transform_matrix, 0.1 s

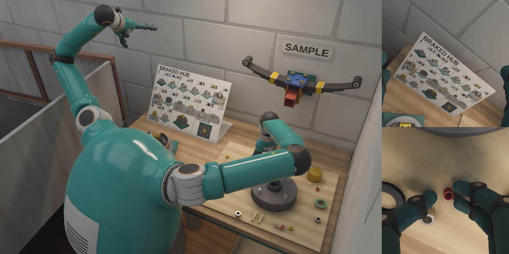R 527 -227 30, 0 -1 -100, -79 62 0, 18, tips 0 -18 145, 12 17 147, -12 17 147. L 410 352 508, 76 21 -61, 54 -72 43, 126, tips 0 75 145, 12 -74 147, -12 -74 147. Base. Camera -410 -679 1010, 58 54 -61, 66 -75 -4
right matrix: -0.617 -0.787 -0.001 0.527 -0.787 0.617 -0.007 -0.227 0.006 -0.004 -1.000 0.030; gripper: 0.018; thumb: 0.000 -0.018 0.145; index: 0.012 0.017 0.147; middle: -0.012 0.017 0.147
left matrix: 0.350 0.542 0.764 0.410 0.659 -0.722 0.211 0.352 0.665 0.429 -0.610 0.508; gripper: 0.126; thumb: 0.000 0.075 0.145; index: 0.012 -0.074 0.147; middle: -0.012 -0.074 0.147
base: 0.000 0.000 0.000

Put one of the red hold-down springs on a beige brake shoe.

right matrix: -0.617 -0.787 0.000 0.527 -0.787 0.617 -0.007 -0.227 0.005 -0.004 -1.000 0.028; index: 0.012 0.017 0.146
left matrix: 0.350 0.543 0.764 0.410 0.659 -0.722 0.211 0.352 0.665 0.430 -0.610 0.508
